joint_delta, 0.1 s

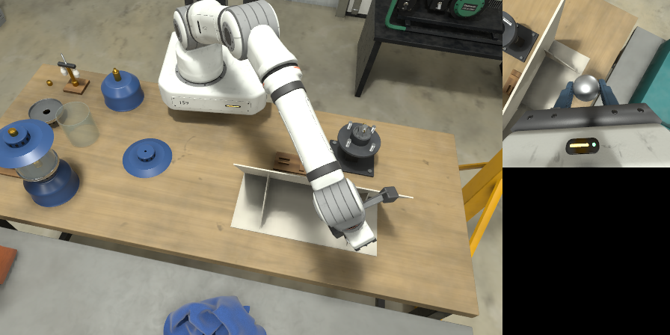R joints -29 53 59 30 68 83, 627 436 233, -20 42 -88, 91 43 0, 47. Torso joints 614. Base. Camera 988 190 989, -56 0 -83, -6 100 4

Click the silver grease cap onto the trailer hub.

R492460499493536523491 B500500500
